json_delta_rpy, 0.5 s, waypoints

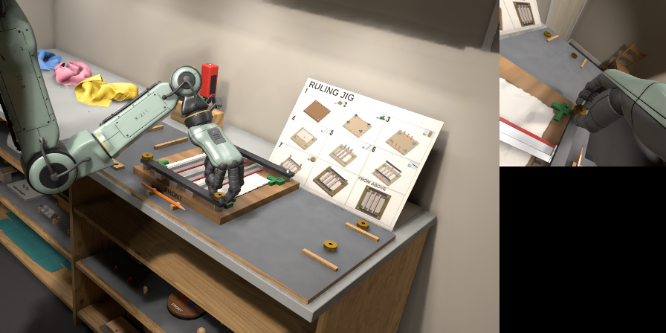R 456 -246 839, 0 1 -100, -2 -100 -1, 21, tips 19 36 148, 31 76 150, 8 76 150, -14 51 68. Base. Camera -349 -937 1406, 72 55 -42, 64 -75 12

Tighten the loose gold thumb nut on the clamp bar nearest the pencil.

{"arm": {"position": {"x": -0.4, "y": 0.4, "z": 2.4}, "rotation": {"roll": -0.1, "pitch": 0.0, "yaw": 10.9}, "grip": 0.20, "thumb": {"thumb_x": 0.1, "thumb_y": -1.1, "thumb_z": 0.0}, "index": {"index_x": 0.0, "index_y": 1.2, "index_z": 0.1}, "middle": {"middle_x": 0.0, "middle_y": 1.2, "middle_z": 0.2}, "ring": {"ring_x": 0.0, "ring_y": 0.0, "ring_z": -0.1}}, "base": {"forward": 0.2, "left": 0.0, "turn_left": 0.0}}
